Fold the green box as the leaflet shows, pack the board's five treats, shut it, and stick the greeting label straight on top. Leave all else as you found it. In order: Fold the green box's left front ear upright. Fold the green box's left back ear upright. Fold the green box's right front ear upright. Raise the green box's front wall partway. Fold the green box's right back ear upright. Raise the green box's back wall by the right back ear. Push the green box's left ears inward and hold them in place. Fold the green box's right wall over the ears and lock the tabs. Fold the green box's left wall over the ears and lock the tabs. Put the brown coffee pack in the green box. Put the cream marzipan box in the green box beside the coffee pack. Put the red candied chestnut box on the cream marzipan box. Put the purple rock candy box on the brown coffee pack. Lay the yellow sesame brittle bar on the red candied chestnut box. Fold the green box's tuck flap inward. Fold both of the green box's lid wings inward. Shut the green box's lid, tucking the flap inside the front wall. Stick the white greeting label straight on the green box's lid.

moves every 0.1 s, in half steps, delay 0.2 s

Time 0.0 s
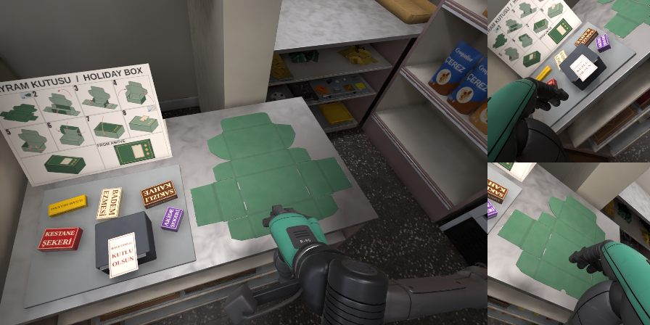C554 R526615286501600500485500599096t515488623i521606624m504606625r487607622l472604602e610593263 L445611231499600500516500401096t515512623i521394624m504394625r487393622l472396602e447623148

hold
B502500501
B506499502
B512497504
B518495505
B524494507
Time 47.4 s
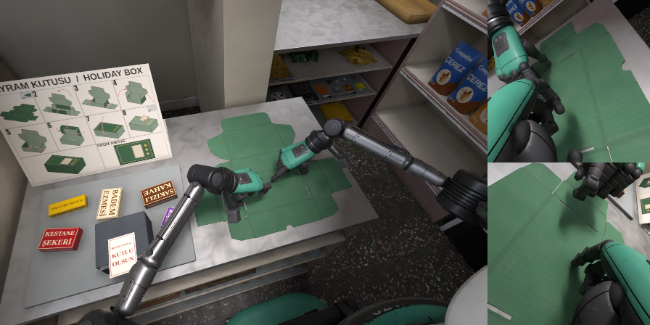C554 R552674363498600500404499471073t515485621i515602625m506543575r490540566l479539560e633615317 L516665339506600503411507454030t516484607i516422608m506456575r490460566l478460560e459622252

L439518587
L439518589
L446520581
L458524564501500503500
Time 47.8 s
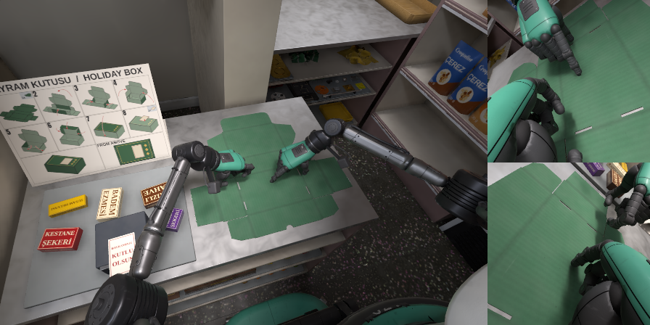C554 R552674363499600500404499471073t515485621i515602625m506543575r490540566l479539560e633615317 L504668356507600502411507455030t516484607i516422608m506456575r490460566l478460560e466619265

L474528540
L487528519
L496522507
L499512504
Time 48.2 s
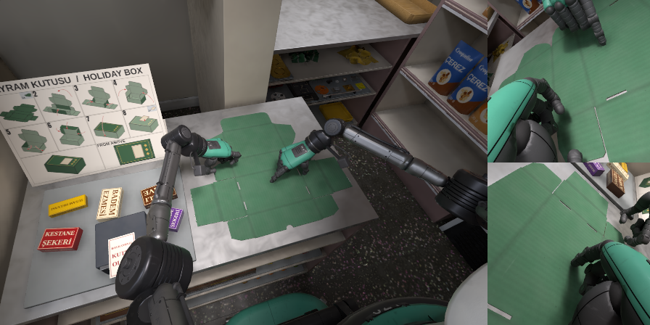C554 R552674363499600500404499471073t515485621i516602625m506543575r490540566l479539560e633615317 L495672368507600502411507455030t516484607i516422608m506456575r490460566l478460560e475613278

hold
L501504504
hold
hold
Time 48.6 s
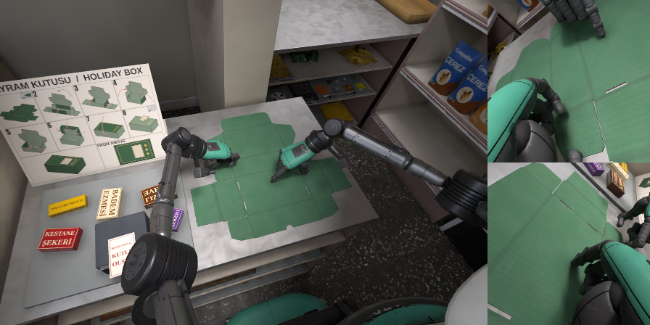C554 R552674363499600500404499471073t515485621i516602625m506543575r490540566l479539560e633615317 L495675368506600503411507455030t516484607i516422608m506456575r490460566l478460560e476613279

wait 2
L499452504
L499402504e458480486
L501374498e451472484
Rt497509502 L506388483
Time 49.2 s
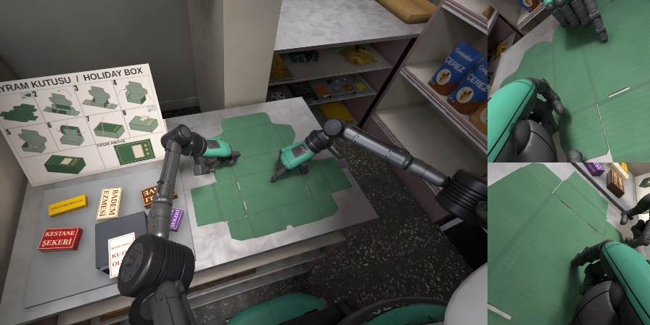C554 R552674363499600500404499471073t515485621i516602625m506543575r490540566l479539560e633615317 L495669369506600503411507455030t516484607i516422608m506456575r490460566l478460560e475613278

L518424447
L529468408
Ri500490502 L534498385
L536506381
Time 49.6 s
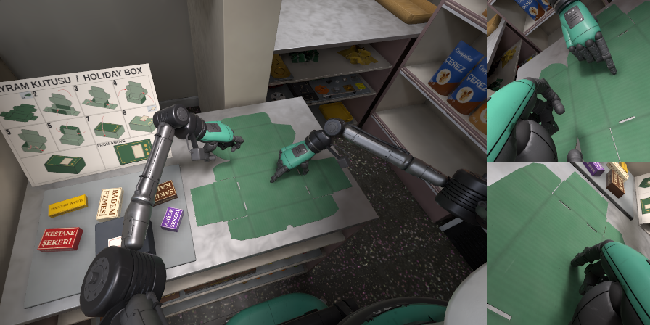C554 R552674363498600500404499471073t515484621i516601625m506543575r490540566l479539560e633615317 L497649361505600504411506454030t516484607i516422608m506456575r490460566l478460560e464610272

L538510380e451510401
Rt498509502 L537514382e456498405
L534530393
L527554412
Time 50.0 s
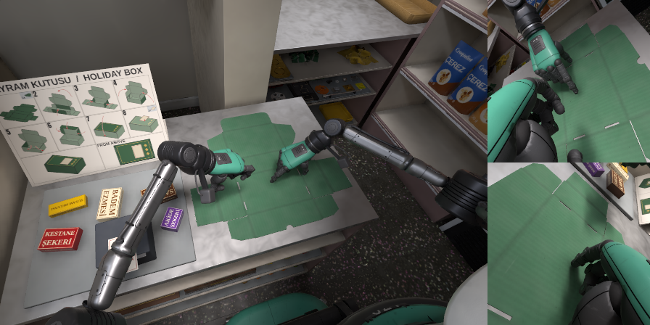C554 R552674363498600500404498471073t515484621i515601625m506543575r490540566l479539560e633615317 L505649336505600504411506454030t516484607i516422608m506456575r490460566l478460560e453615252

L517588449
L508608484
L501594503
Rt498508501 L501562504
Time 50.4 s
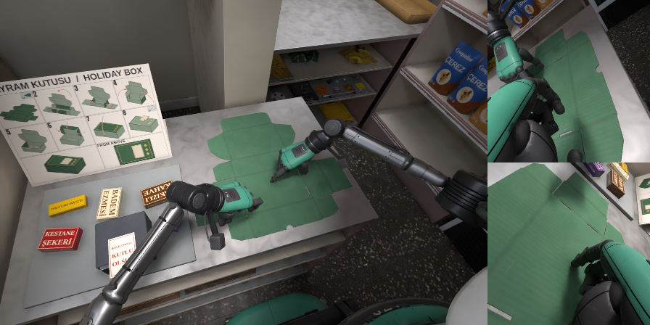C554 R552674363498600500404498471073t515485621i515601625m506543575r490540566l479539560e633615317 L510662321505600504411506455030t516484607i516422608m506456575r490460566l478460560e448615236

L499538504
L499526504
L499516504
hold
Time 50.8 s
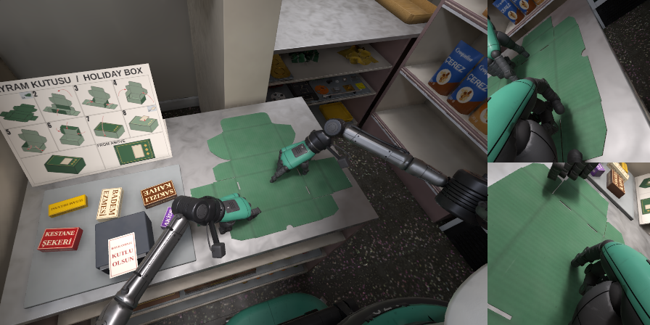C554 R552674363499600500404499471073t515485621i515602625m506543575r490540566l479539560e633615317 L510674321506600503411507455030t516484607i516422608m506456575r490460566l478460560e452620235

hold
hold
Rt498508502i501490503
hold
Rt498509502
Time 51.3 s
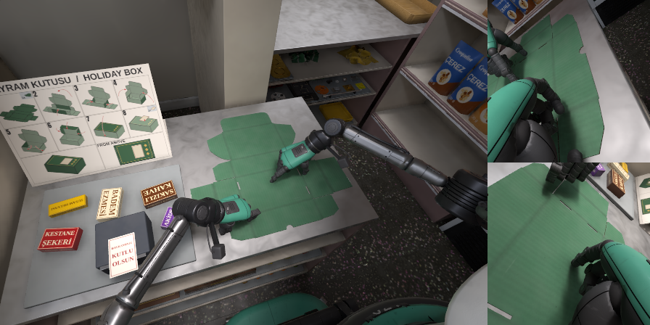C554 R552674363499600500404499470073t515485621i515602625m506543575r490540566l479539560e633615317 L510675321506600503411507455030t516484607i516422608m506456575r490460566l478460560e452620235

hold
Ri501491502
Ri501492502
hold
Ri501493502
Ri501493501
hold
Ri501494501
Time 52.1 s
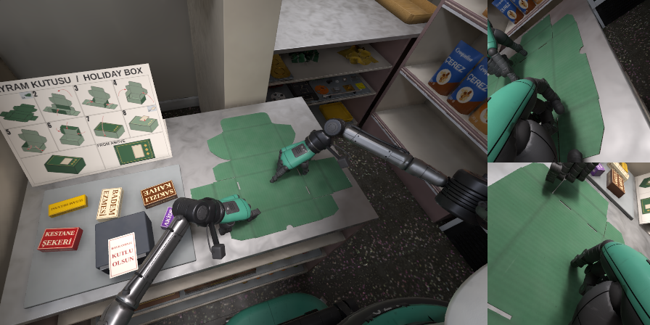C554 R552674363499600500404499471072t515485621i515601625m506543575r490540566l479539560e633615317 L510675321506600503411507455030t516484607i516422608m506456575r490460566l478460560e452620235

hold
Ri501492502
hold
Ri500491502
Rt497508502i500490503
hold
Ri501490502
hold
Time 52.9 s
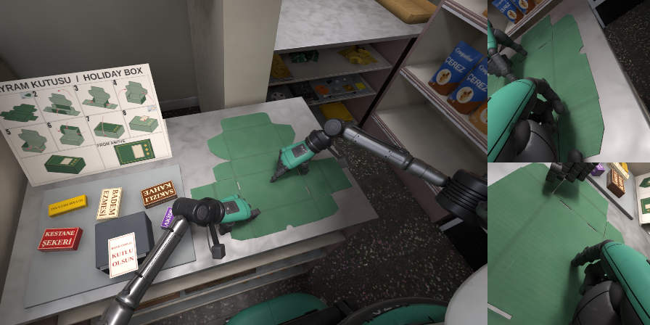C554 R552674363499600500404499471073t515485621i515601625m506543575r490540566l479539560e633615317 L510675321506600503411507455030t516484607i516422608m506456575r490460566l478460560e452620235

hold
Rt497509501i501492502
Ri501491502
Ri501490502
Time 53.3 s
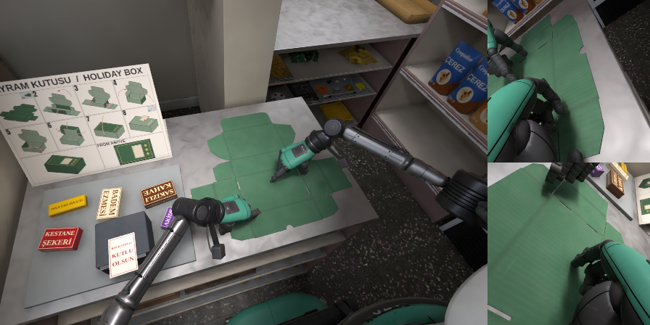C554 R551674363498600500404498471073t515484621i515601625m506543575r490540566l479539560e633615317 L510675321506600503411507455030t516484607i516422608m506456575r490460566l478460560e452620235

Rt498508501
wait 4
Rt498508502
Rt498509502
hold
hold
Rt498510502
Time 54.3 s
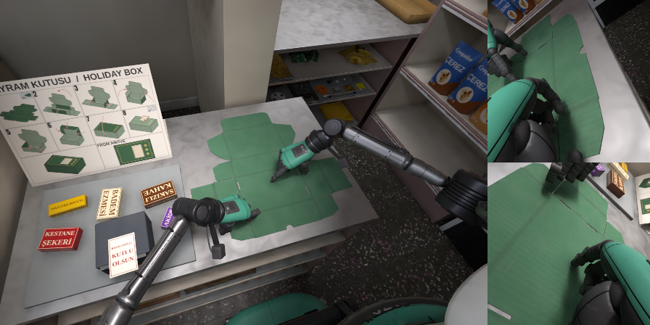C554 R552674363498600500404499471073t515485621i515602625m506543575r490540566l479539560e633615317 L510675321506600503411507455030t516484607i516422608m506456575r490460566l478460560e452620235

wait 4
Rt498510503
hold
Rt498511503
hold
hold
hold
Rt498510502
hold
Rt497509501
hold
Rt497508501
hold
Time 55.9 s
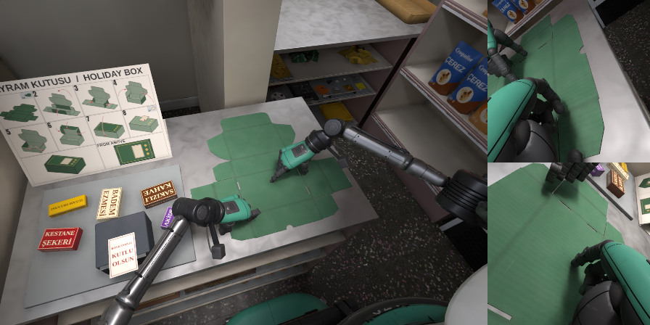C554 R552674363498600500404499471072t515485622i515601625m506543575r490540566l479539560e633615317 L510675321506600503411507455030t516484607i516422608m506456575r490460566l478460560e452620235

hold
Rt498508501
hold
hold
hold
hold
hold
Rt498509502
hold
hold
hold
Rt498510502
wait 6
Rt497511503
hold
hold
hold
hold
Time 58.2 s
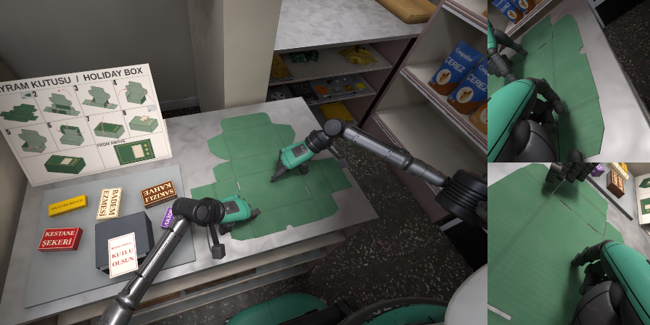C554 R551674363498600500404498471073t515484621i515601625m506543575r490540566l479539560e633615317 L510675321506600503411507455030t516484607i516422608m506456575r490460566l478460560e452620235

hold
Rt498511502
Rt498510502
R506532500
Rt497509501
Rt497508501
Rt497507501
Rt497508501
hold
hold
Rt498509502
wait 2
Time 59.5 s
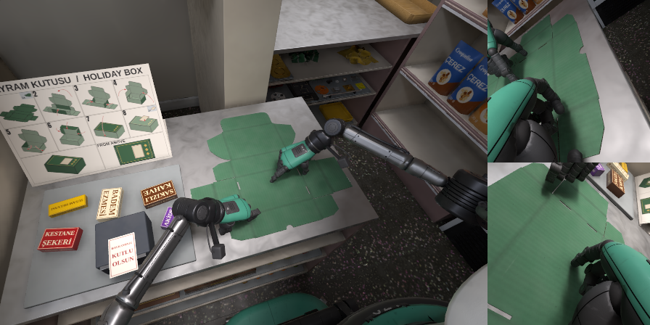C554 R552674363498600500404499471073t515485621i516601625m506543575r490540566l479539560e633615317 L510675321506600503411507455030t516484607i516422608m506456575r490460566l478460560e452620235

Ri500490502
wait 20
Ri501490503 L495502503
L489502503
L487502502
L487502502
Ri501491502
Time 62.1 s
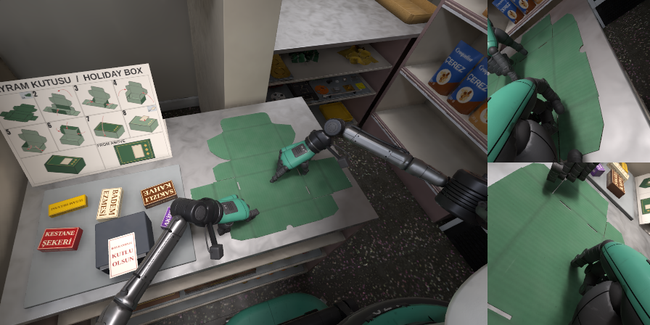C554 R552674363499600500404499471072t515485621i515601625m506543575r490540566l479539560e633615317 L508675320506600503411507455030t516484607i516422608m506456575r490460566l478460560e451620235

Ri501492502 L497502503
hold
Rt497509502i501493502
hold
Ri500494501
hold
Ri500496501
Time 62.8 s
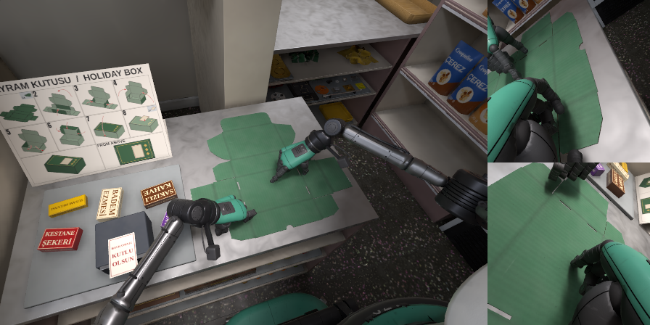C554 R552674363499600500404499471072t515485621i515601625m506543575r490540566l479539560e633615317 L507675320506600503411506455030t516484607i516422608m506456575r490460566l478460560e451619234

Ri501496501
L499506504
Ri501495501 L499510504
L499512504
Rt497508501 L501510504
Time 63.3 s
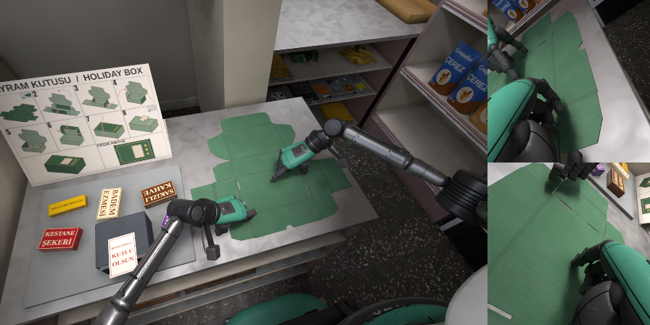C554 R552674363499600500404499471072t515485622i515602625m506543575r490540566l479539560e633615317 L507675320506600503411506455030t516484607i516422608m506456575r490460566l478460560e451619234

Ri500494501 L501510504
Ri500493502 L499508504
Rt498508501i501492502 L499508504
Ri501491502 L499508504
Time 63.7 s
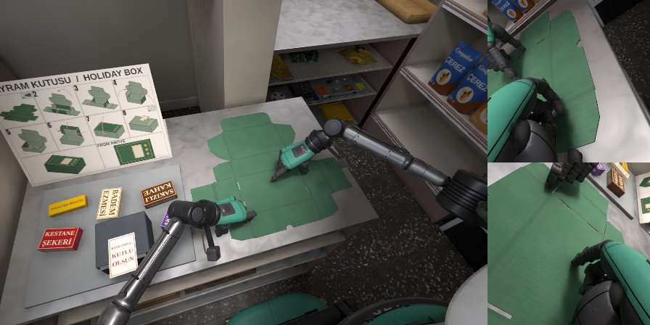C554 R552674363499600500404499471072t515486621i515602624m506543575r490540566l479539560e633615317 L507677320506600503411507455030t516484607i516422608m506456575r490460566l478460560e451620234

Ri501490502 L499502504
hold
Ri501489503
hold
hold
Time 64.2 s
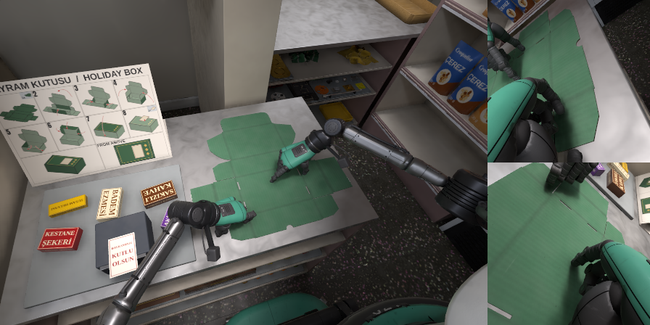C554 R552674363499600500404499471073t515485621i516602625m506543575r490540566l479539560e633615317 L507677320505600503411506455030t516484607i516422608m506456575r490460566l478460560e451620234

hold
Rt497508502i500490502
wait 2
Rt498509502
hold
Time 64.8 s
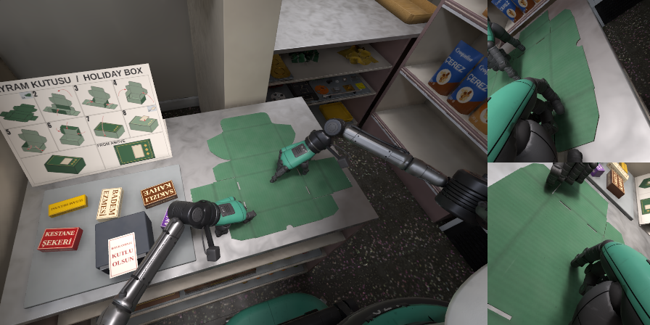C554 R551674363498600500404498471073t515484621i515601625m506543575r490540566l479539560e633615317 L507677320506600503411506455030t516484607i516422608m506456575r490460566l478460560e451620234

Lt499501500
hold
Ri501490502
hold
hold
hold
hold
Lt501500500
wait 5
Rt497509501
hold
Rt497509502
hold
L504504506499500497500
L510506508
L514506509
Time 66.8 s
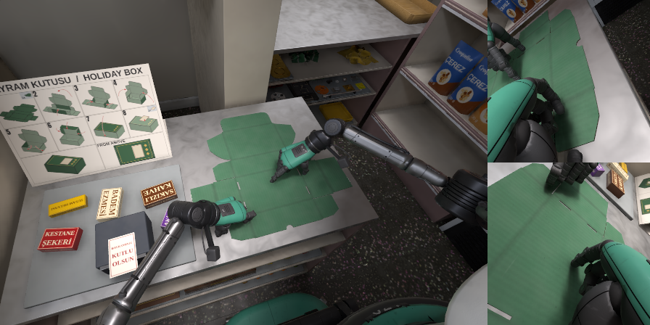C554 R552674363498600500404498471073t515484621i515601625m506543575r490540566l479539560e633615317 L507677320506600503411506455031t516485607i516422608m506456575r490460566l478460560e451620234

L516504508
L513500506
L511494506
L509486505
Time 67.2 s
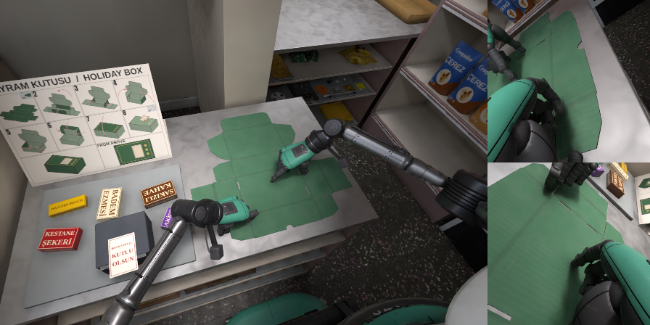C554 R551674363498600500404498471073t515484621i515601625m506543575r490540566l479539560e633615317 L509677321506600503411507455032t516486607i516422608m506456575r490460566l478460560e452621235

L508480507t500497499
L510476508
Rt498509501 L515472507t500496498
L520468509t500495498
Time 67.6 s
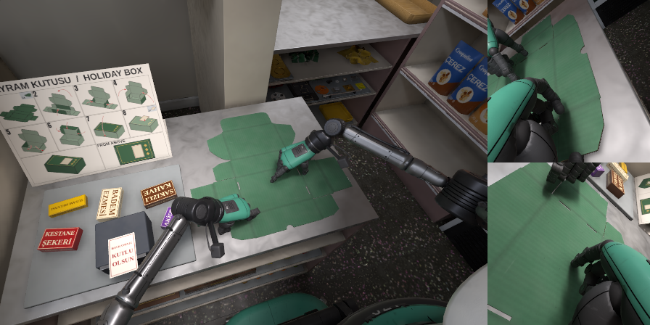C554 R552674363498600500404498471073t515485621i515601625m506543575r490540566l479539560e633615317 L509674321506600503411507455033t516487608i516422608m506456575r490460566l478460560e452620235

Rt498509502 L525466513
L534468513t500495498
L541472516
L549486518
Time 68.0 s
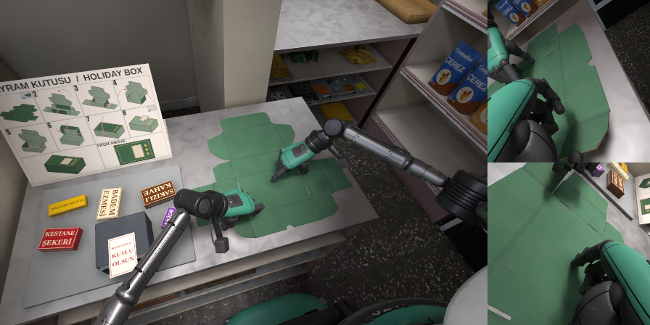C554 R552674363498600500404498471073t515484621i515601625m506543575r490540566l479539560e633615317 L512667322506600503411507455031t516485607i516422608m506456575r490460566l478460560e451619237

L552502520
R506532500497500501500 L558516522
L558514523
L554520520t500501500
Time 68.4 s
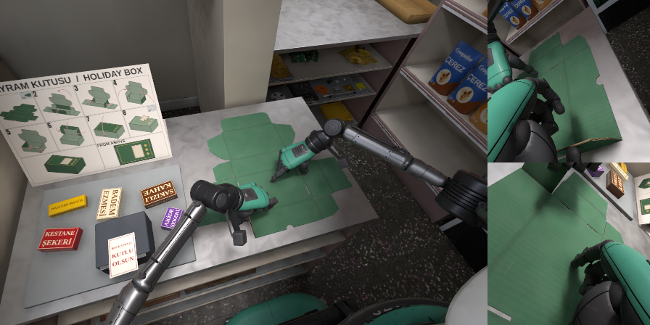C554 R552674363498600500404498471073t515484621i515601625m506543575r490540566l479539560e633615317 L522664325506600503411507455028t516482606i516422608m506456575r490460566l478460560e454621242

L547528518
R506532500 L537534515t500502501
L530538512
L520538511t500502501
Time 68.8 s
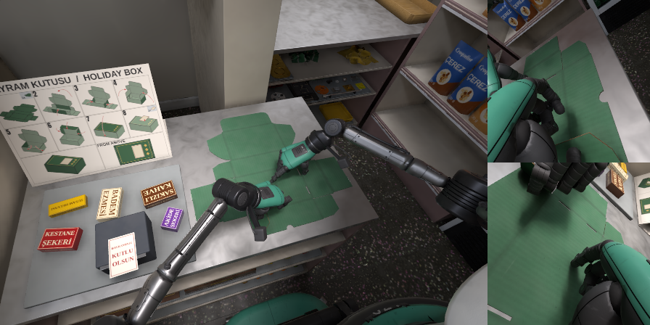C554 R552674363498600500404498471073t514485621i516601625m506543575r490540566l479539560e633615317 L532669328507600503411507455028t516482606i516422608m506456575r490460566l478460560e461626248

Rt498508501 L514534509
L508522507t500501500
L501506504t500501500
L487484500
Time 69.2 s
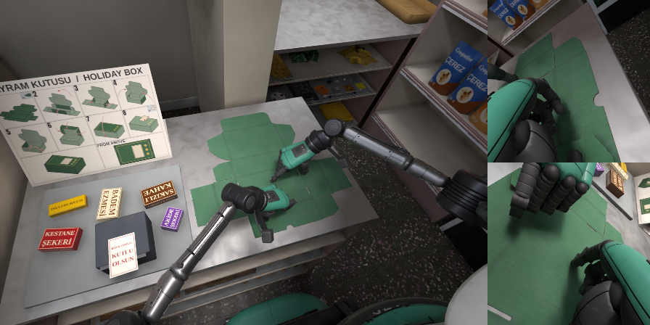C554 R552674363498600500404498471073t515485621i516601625m506543575r490540566l479539560e633615317 L536675329507600503411507455030t516484607i516422608m506456575r490460566l478460560e465629250

L472462495
L453454490
Ri500490502 L441464489
L429478504
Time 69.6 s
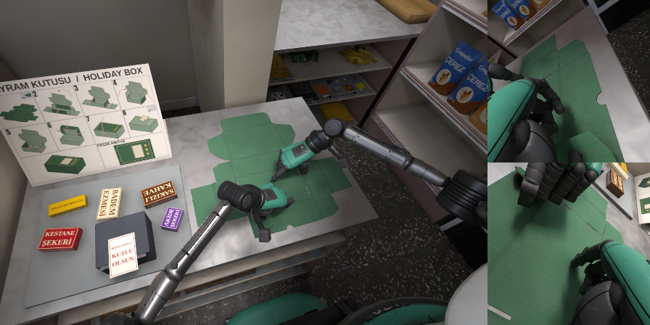C554 R552674363498600500404498471073t515485621i516601625m506543575r490540566l479539560e633615317 L533670328506600503411507455031t516485607i516422608m506456575r490460566l478460560e463627249

L424490525
L430500557t500499500
L441504582
L448508592
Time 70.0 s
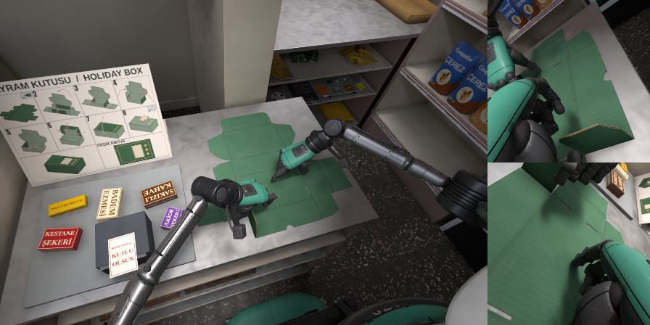C554 R552674363498600500404498471073t514485621i515601625m506543575r490540566l479539560e633615317 L518666329507600503411507455031t516485607i516422608m506456575r490460566l478460560e456622245

L446512594
L442516590
L441518588
L439518589
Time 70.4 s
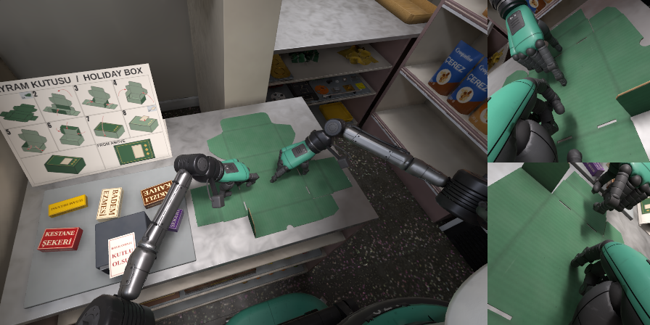C554 R552674363498600500404499471073t515485621i515601625m506543575r490540566l479539560e633615317 L507667347507600502411508455030t516484607i516422608m506456575r490460566l478460560e461621256

Rt499509502 L442518586
L453522573501498503500
L466528552
Ri500490502 L480530529
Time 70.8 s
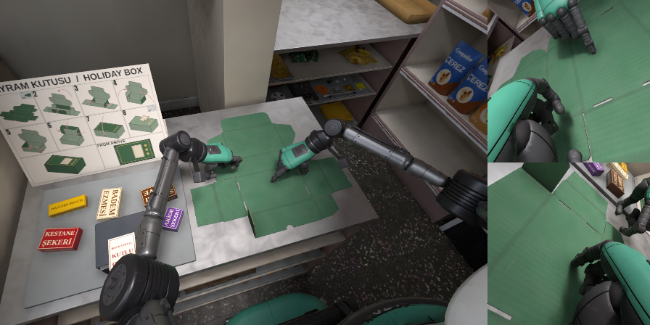C554 R552674363498600500404498471073t515485621i516601625m506543575r490540566l479539560e633615317 L496670363508600502411508455030t516484607i516422608m506456575r490460566l478460560e469616271

L492526512
L498518506
hold
hold
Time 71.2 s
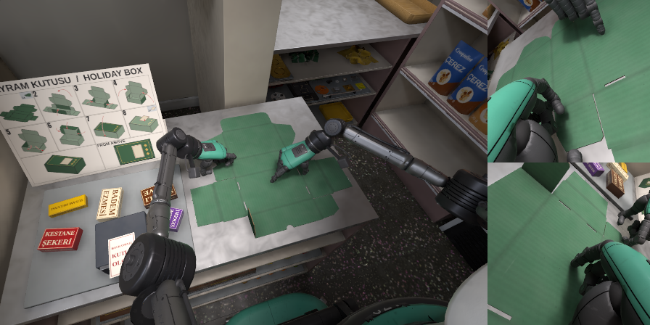C554 R552674363498600500404498471073t515485621i515601625m506543575r490540566l479539560e633615317 L492675368507600503411508454030t516484607i516422608m506456575r490460566l478460560e475613279

Ri500490502
hold
hold
L499504504
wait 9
L501506503
L503510503500502500500
L503510503
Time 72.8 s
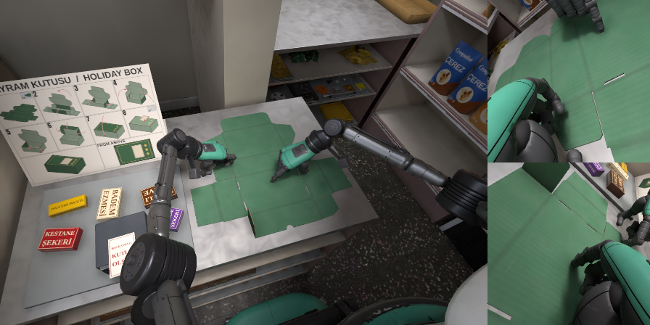C554 R552674363498600500404498471073t515485621i515601625m506543575r490540566l479539560e633615317 L492676368507600503411507454030t516484607i516422608m506456575r490460566l478460560e476613279

L501510504
L501510504
L501510504
L499502504t500501500
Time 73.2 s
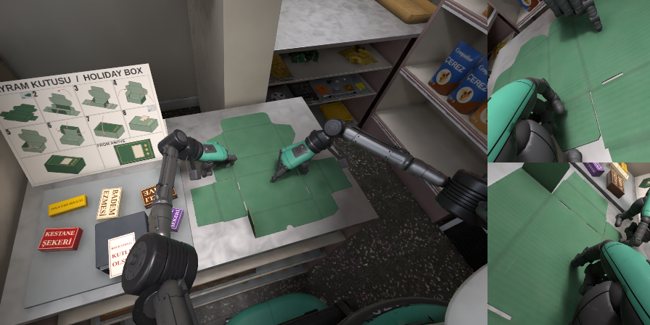C554 R552674363498600500404498471073t515485621i515601625m506543575r490540566l479539560e633615317 L493677368507600503411507455030t516484607i516422608m506456575r490460566l478460560e476613279

hold
hold
L501504504
hold
